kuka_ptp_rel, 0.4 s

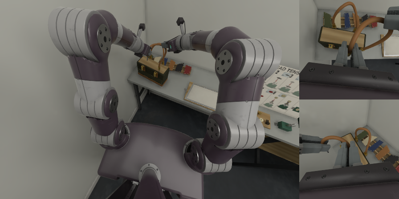R joints -14 20 16 86 78 30 82, 591 58 381, 53 64 -55, 77 -64 0, 8. L joints 2 19 -3 115 61 18 102, 555 149 339, 62 -24 -74, -36 -93 0, 14. Torso joints 742. Base. Camera 5 15 799, 45 10 -88, 22 -98 0

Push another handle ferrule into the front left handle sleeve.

R: PTP_REL {A1 -0.21, A2 -1.56, A3 1.99, A4 1.10, A5 3.26, A6 -0.90, A7 -3.30}
R: GRIP(0.0)
L: GRIP(0.0)
